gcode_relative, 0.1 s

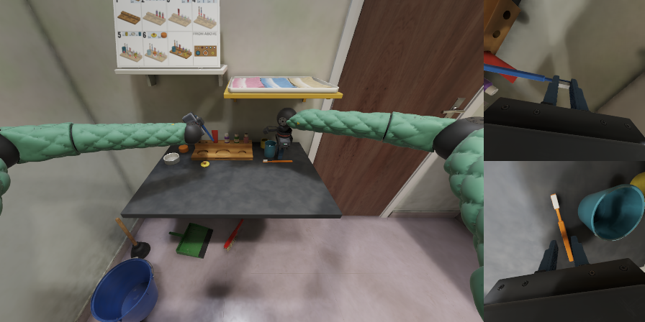R 864 -197 51, 10 1 -99, 99 0 10, 26. L 961 235 205, 99 13 -10, 2 47 88, 21. Base. Head 0 34. Camera 152 0 511, 82 0 -57, 0 -100 0

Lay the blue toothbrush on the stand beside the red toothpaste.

T1 G91 G1 X-0.3 Y0.1 Z0.3
T2 G91 G1 X0.4 Y-1.5 Z1.1 A2.9 B-0.8 C-1.1 S13.0
